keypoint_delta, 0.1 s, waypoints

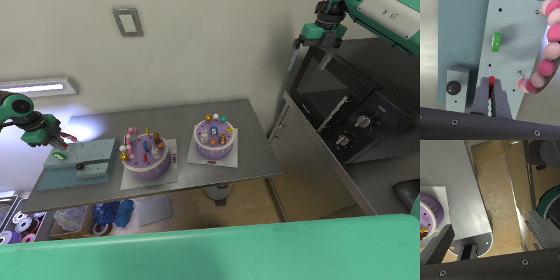R 337 284 547, -1 100 0, 100 1 7, 110. L -578 510 362, -1 100 0, -13 0 99, 5. Base. Camera 632, 0 79 61, 100 0 0

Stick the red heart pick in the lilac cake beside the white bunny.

R500500500501501500501499500 L511355503501501505502501496 B500500499
